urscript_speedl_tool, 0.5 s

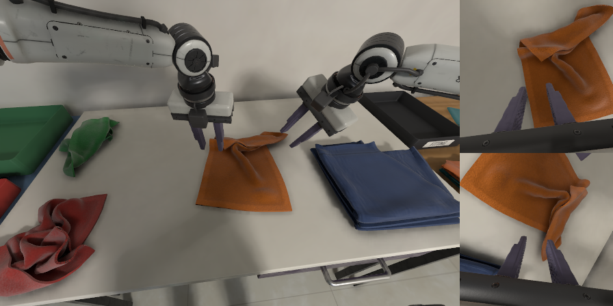R 173 351 395, -26 92 30, -46 -39 80, 40. L -50 356 364, 6 98 18, 99 -3 -15, 40. Base. Head -6 47. Camera 1283, 0 73 68, 100 0 0

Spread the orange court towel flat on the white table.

speedl(in_tool([0.057, -0.058, -0.016, 0.12, -0.10, 0.23]), a=5) # right
rq_move(176) # right
speedl(in_tool([-0.062, -0.006, -0.010, 0.03, -0.03, 0.71]), a=5) # left
rq_move(176) # left
set_base([0.000, 0.000, 0.000])
set_head([0.00, 0.00])
